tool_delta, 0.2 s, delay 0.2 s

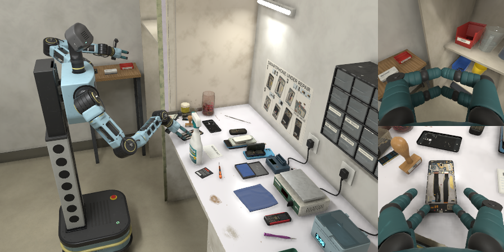R -32 1054 1737, 56 73 40, 59 0 -81, 86, tips 19 -51 131, 19 50 131, -19 31 131, -19 -30 131. L -440 767 2308, 50 41 76, 84 0 -54, 0, tips 19 6 108, 19 -7 108, -19 -6 108, -19 7 108. Base. Camera 1087, 0 50 87, 100 0 0

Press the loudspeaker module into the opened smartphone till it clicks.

R501500498500500500504t500499500i500502500m500519501r500480501 L500500500t500499499i500502499m500502499r500499499 B500500500
